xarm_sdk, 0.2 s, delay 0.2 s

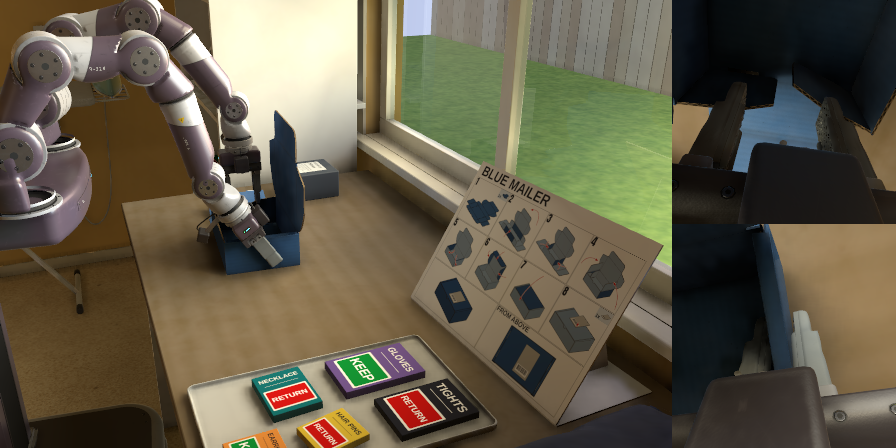R 513 -118 27, 55 1 -84, 3 -100 1, 16. L 480 108 81, 2 -2 -100, -100 -2 -2, 58. Base. Camera 321 -1429 667, 23 89 -39, 97 -25 -1
right.set_servo_cartesian([513.0, -118.1, 26.9, 179.4, -33.4, 2.0])
right.set_gripper_position(149)
left.set_servo_cartesian([480.4, 108.3, 81.4, -178.8, -0.9, -89.1])
left.set_gripper_position(522)
base.move(0.0, 0.0, 0.0)

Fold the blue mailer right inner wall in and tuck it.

right.set_servo_cartesian([515.5, -118.5, 34.6, 179.0, -34.7, 2.6])
right.set_gripper_position(169)
left.set_servo_cartesian([478.9, 109.1, 70.8, -179.4, -0.7, -89.3])
left.set_gripper_position(536)
base.move(0.1, 0.0, 0.0)
